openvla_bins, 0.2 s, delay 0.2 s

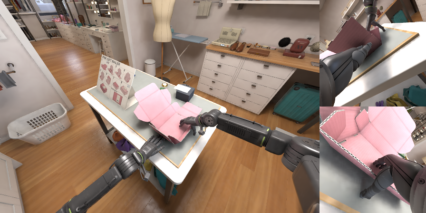R 168 141 706, -1 72 69, -75 -47 47, 81, tips 13 -8 103, 18 89 104, 3 90 105, -10 90 102, -23 87 86. L -26 244 612, 19 51 84, -55 77 -34, 24, tips 46 -87 62, 23 -121 81, 4 -127 88, -15 -121 82, -34 -104 70. Base. Head 0 43. Camera 1403, 0 -74 -68

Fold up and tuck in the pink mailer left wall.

128 128 128 126 129 127 213 128 131 130 128 124 129 129 128 127 128 125 128 128 124 130 129 128 128 128 128 128 87 128 128 128 128 128 128 128 128 127 128 128 128 128 128 128 128 128 128 128 128
